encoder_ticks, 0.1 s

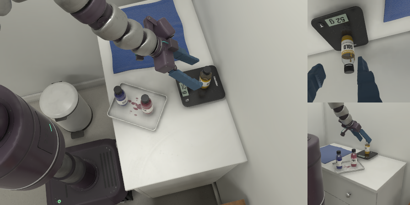R joints -8 16 -19 28 24 -6 26, 689 126 145, 67 -6 -74, 10 99 2, 82. Torso joints 443. Camera 500 -338 1041, 2 37 -93, 97 -22 -7
1962,2235,1831,2364,2318,1979,2349,82,443

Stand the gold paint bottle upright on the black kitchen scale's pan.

1896,2203,1850,2387,2305,1987,2369,93,443
